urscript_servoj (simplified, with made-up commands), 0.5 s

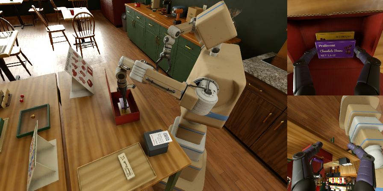R joints 120 62 -119 122 -58 22 -26, 333 -263 175, 0 43 -90, -100 0 0, 66, tips 0 -42 146, 0 41 146. L joints 101 -5 -125 52 -67 29 99, 490 125 96, -1 0 -100, -64 77 1, 94, tips 0 57 146, 0 -54 147. Torso joints 501. Base. Camera 89 780 825, 27 -70 -66, -93 -38 2
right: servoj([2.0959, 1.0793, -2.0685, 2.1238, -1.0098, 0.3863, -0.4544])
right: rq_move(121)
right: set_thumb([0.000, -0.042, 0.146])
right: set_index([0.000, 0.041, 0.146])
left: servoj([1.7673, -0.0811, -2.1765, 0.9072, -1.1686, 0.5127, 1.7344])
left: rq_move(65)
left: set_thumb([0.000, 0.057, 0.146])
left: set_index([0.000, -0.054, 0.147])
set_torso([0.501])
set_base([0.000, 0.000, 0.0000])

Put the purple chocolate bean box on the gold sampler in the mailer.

right: set_thumb([0.000, -0.041, 0.146])
left: servoj([1.6735, -0.0948, -2.1946, 0.8552, -1.1204, 0.4620, 1.7390])
left: rq_move(95)
left: set_thumb([0.000, 0.042, 0.146])
left: set_index([0.000, -0.031, 0.146])
set_base([0.000, 0.000, -0.0002])
